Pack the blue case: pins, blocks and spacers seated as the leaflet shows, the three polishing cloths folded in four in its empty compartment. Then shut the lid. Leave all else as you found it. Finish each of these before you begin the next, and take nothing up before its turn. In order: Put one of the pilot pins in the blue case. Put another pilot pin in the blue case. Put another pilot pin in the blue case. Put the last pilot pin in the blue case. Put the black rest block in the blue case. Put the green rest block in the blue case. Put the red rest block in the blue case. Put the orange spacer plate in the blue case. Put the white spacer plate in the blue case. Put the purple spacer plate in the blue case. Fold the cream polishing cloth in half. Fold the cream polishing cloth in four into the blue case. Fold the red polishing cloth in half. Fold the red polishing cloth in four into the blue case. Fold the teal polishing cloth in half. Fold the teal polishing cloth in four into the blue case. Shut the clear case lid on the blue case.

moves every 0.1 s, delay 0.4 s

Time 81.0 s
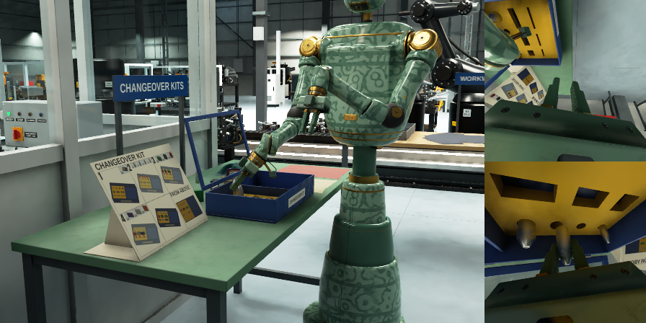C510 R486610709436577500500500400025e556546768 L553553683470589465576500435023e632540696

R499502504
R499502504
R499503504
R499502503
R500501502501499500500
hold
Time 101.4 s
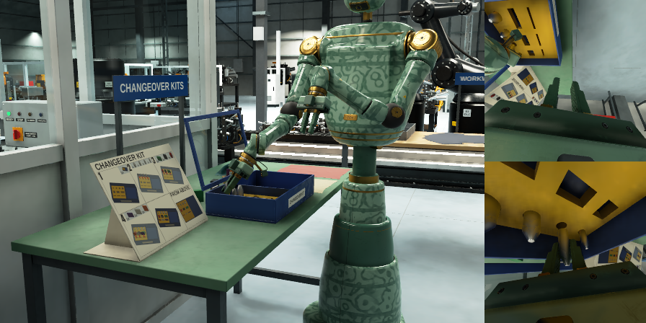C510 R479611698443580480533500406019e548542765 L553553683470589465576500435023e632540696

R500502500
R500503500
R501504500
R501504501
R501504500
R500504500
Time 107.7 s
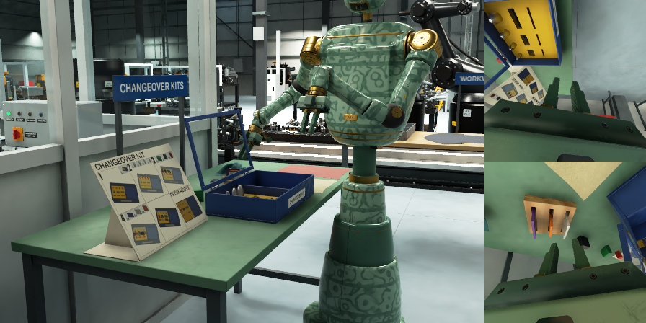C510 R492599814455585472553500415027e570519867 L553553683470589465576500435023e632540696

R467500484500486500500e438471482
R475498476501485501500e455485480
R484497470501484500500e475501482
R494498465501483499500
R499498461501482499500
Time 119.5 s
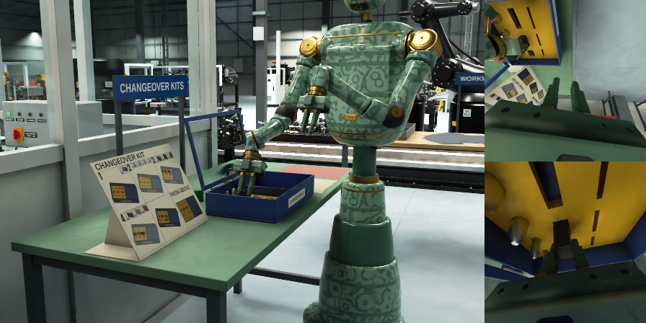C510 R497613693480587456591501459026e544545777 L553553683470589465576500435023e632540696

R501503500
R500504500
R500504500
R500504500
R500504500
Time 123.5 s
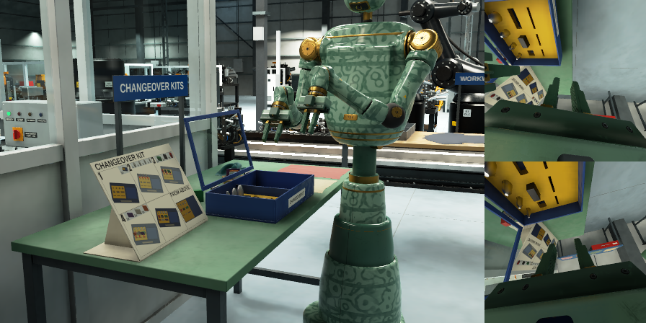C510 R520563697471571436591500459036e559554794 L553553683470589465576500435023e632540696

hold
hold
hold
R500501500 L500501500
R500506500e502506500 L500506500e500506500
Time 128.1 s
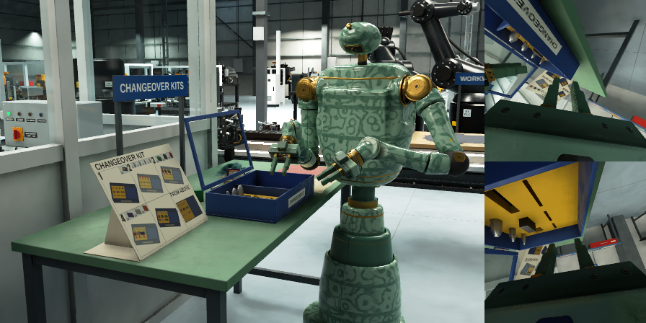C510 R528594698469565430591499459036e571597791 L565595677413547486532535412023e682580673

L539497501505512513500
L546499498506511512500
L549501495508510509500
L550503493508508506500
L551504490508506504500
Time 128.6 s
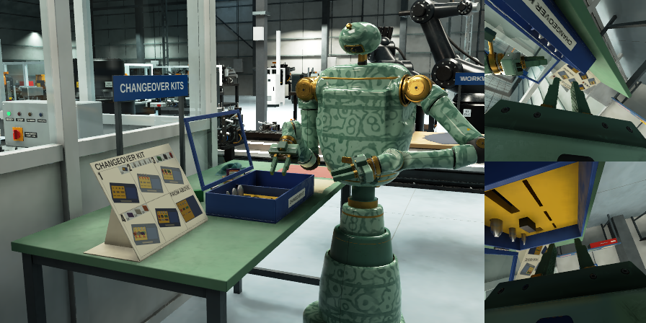C510 R528594698469565430591499459036e571597791 L578591679403523507503543410023e701568670

L551504489508504502500
L550504488507503500500
L550505487506501498500
L550505486506499497500
L550504486506498497500
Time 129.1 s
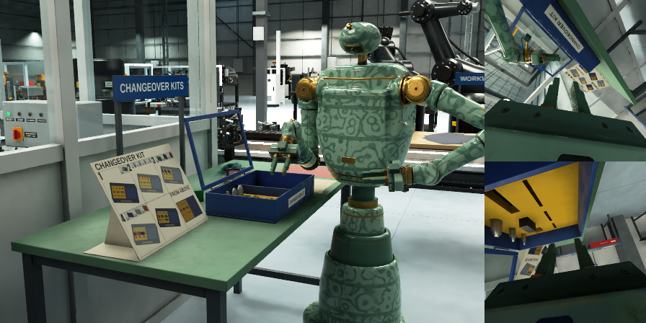C510 R528594698469565430591499459036e571597791 L602592676403509523485552416023e716548668

L550504485505498496500
L550503485504497494500
L550502486504496493500
L550501486503495493500
L550501486502495492500
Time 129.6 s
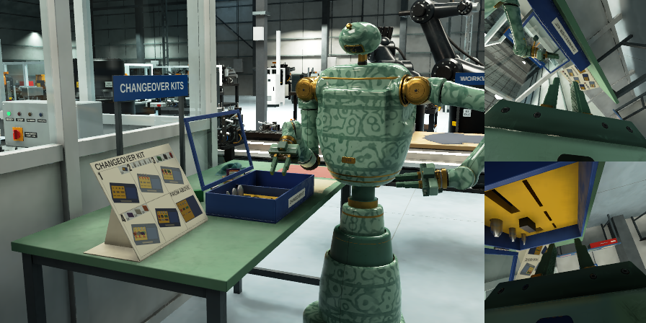C510 R528594698469565430591499459036e571597791 L632594669404510525487563423023e723530668

L551500487501495491500
L551498488500495490500
L551496489500494490500
L551495490499494489500
L551493491498495489500
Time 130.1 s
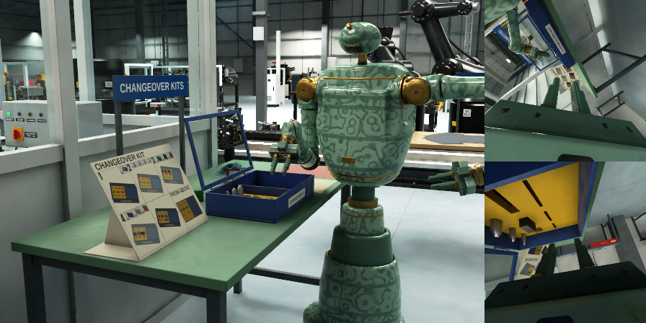C510 R528594698469565430591499459036e571597791 L659595661404522518502567426023e724515668

L551491492498495488500
L551489493498495488500
L551486494497495487500
L550484496497496487500
L549482497497497486500
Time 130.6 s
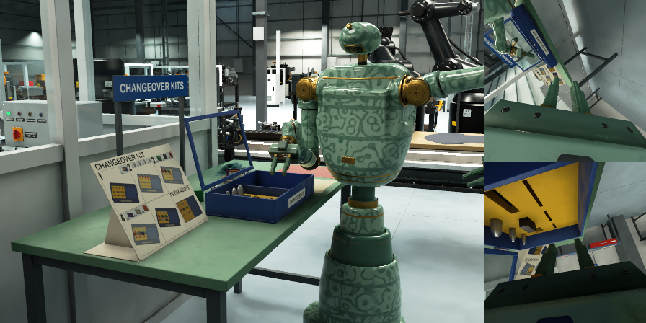C510 R528594698469565430591499459036e571597791 L686592656409541508522564426023e723501669

L548481497496497486500
L547478498496497485500
L547475499496497485500
L545472500496498485500
L543470500496499485500
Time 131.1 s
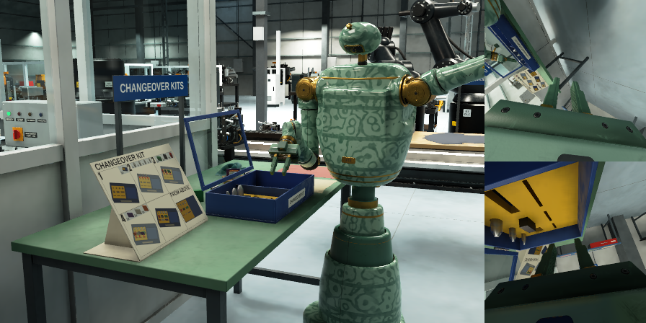C510 R528594698469565430591499459036e571597791 L714584653422563499543551426023e720490671

L542468501496499485500
L540466502497499484500
L538464503497499484500
L536462503497500484500
L531464503497500486500
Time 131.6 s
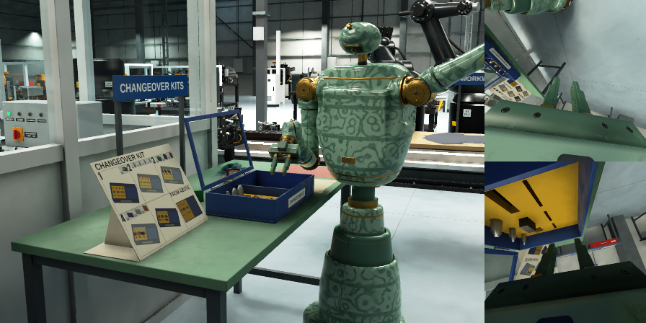C510 R528594698469565430591499459036e571597791 L738570653442581490557532425023e716480674

L526467502497500488500
L519474502498501490500e492491502
L513481502499501493500
L506490501
L502497500500500499500
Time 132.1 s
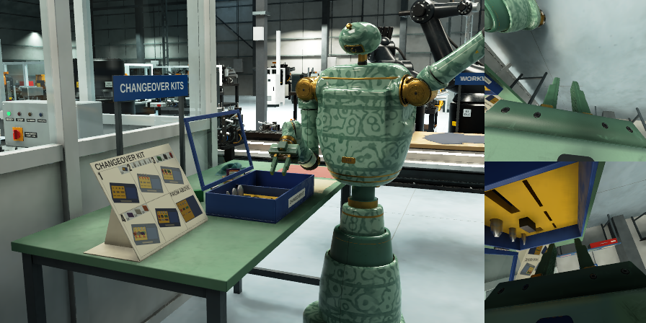C510 R528594698469565430591499459036e571597791 L756552654465593485564512424023e711471678

hold
hold
hold
hold
B500501499
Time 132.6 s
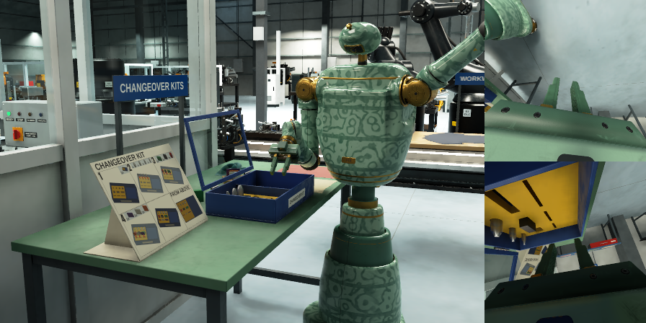C510 R528594698469565430591499459036e571597791 L762544655475595484564504423023e708468678

B500502496
B500504492
B500507488
B500509484
B500511479
B500514474
B499516470
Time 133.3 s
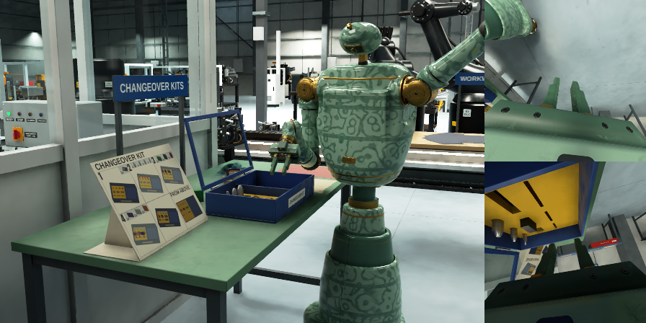C510 R528594698468565431591499458036e572597791 L761544653475595484563504422023e708468677

B499518467
B500520463
B500523459
B500525455
B500527451
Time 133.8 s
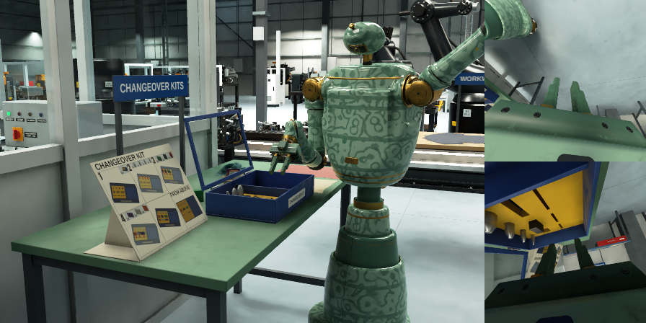C510 R527594703463565434587499450036e579597791 L756544638474595486556504417023e705468666

B501528447
B501530444
L499499500 B500532441
B500534438
B501536435
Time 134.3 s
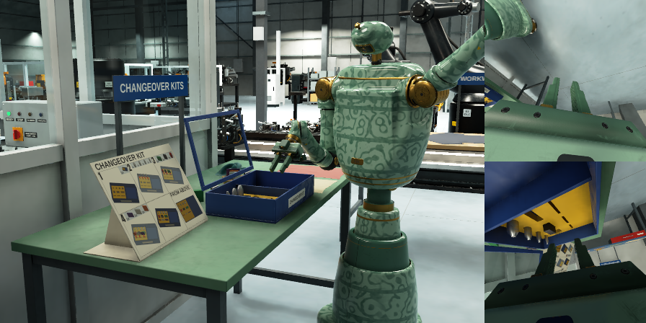C510 R528594711453565440578499437036e593597790 L744544611472595491543504410023e698468647

B501537432
B501539429
B501540426
B501541424
B502542422
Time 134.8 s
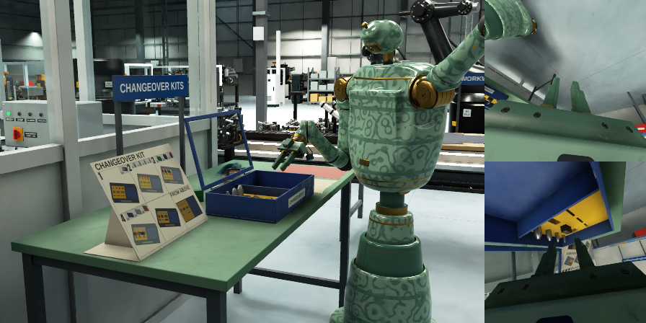C510 R531594723440565452562499421036e612597785 L718544577470595497521504402023e681468622

B502544420
B501545418
B501546417
B502546415
B502547414
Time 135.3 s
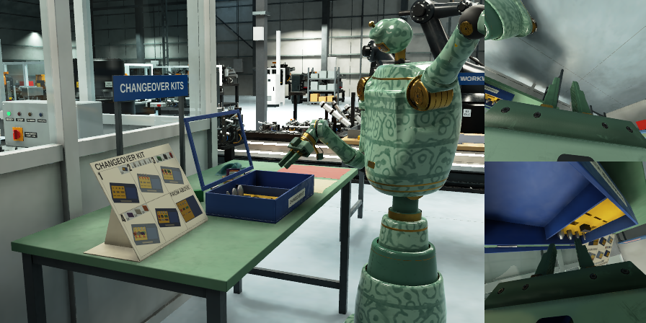C510 R537594736430565471538499407036e633597774 L677544544471595505494504400023e655468598

B502547413
B502548412
B502548412
B502548412
B502548411
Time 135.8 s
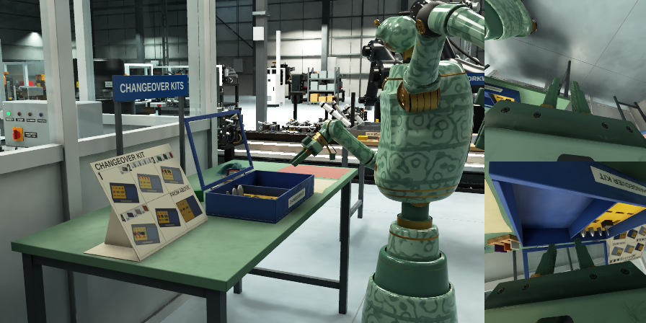C510 R549594747424565494507499400036e651597754 L623544521474595514463504407023e618468580

B502548411
B502548412
B502548412
B502548413
B502547414
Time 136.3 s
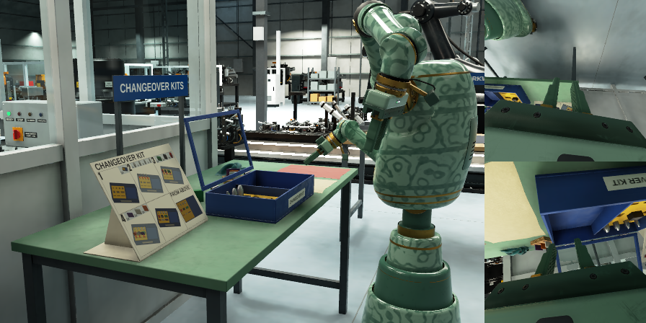C510 R564594755426565519474499403036e663597728 L560544517480595522435504424023e575468574

B502546415
B502546416
B502545418
B502544419
B501543421
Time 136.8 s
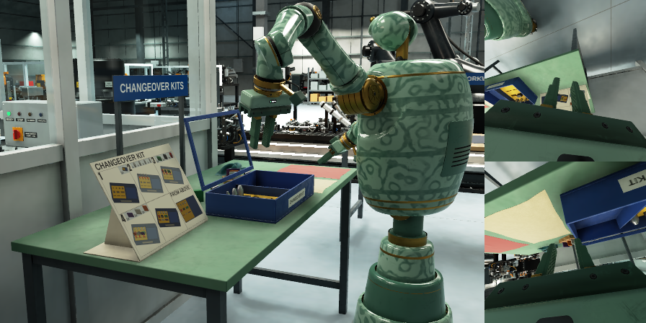C510 R579594757435565540447499415036e666597700 L506544531487595527416504446023e533468583

B501541424
B501540426
B501539428
B501538431
B501536434
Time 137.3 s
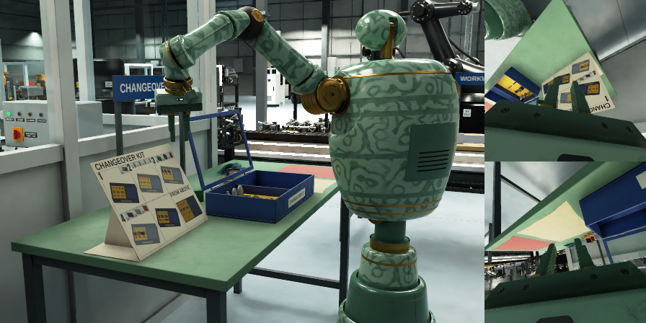C510 R597594755452565559422499437036e660597674 L452544566497595530403504478023e498468603

B501534437
B501533440
B500531443
B500529447
B500527451
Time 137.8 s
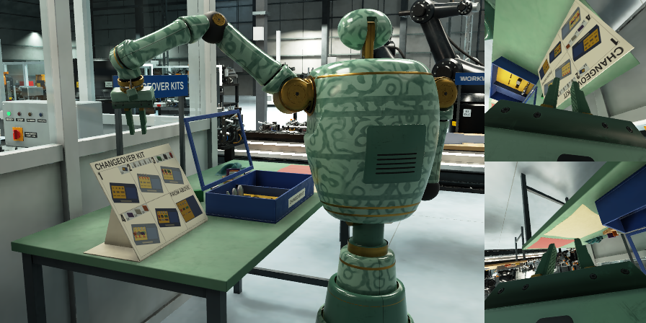C510 R608594749467565569409499458036e649597654 L423544600504595529400504502023e474468628

B500525454
B500523457
B500521461
B500519466
B500517470
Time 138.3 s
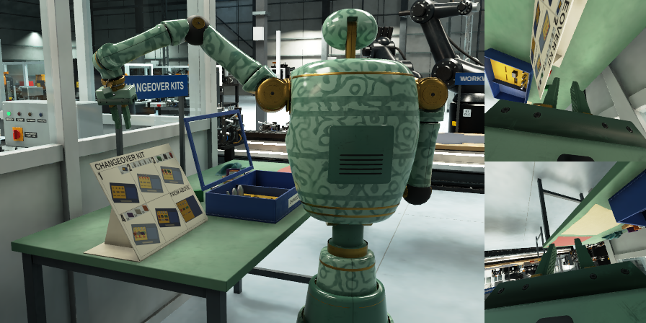C510 R617594742484565575402499480036e637597641 L403544639511595528403504525023e460468652

B500515474
B500512478
B500509482
B500507486
B500505490
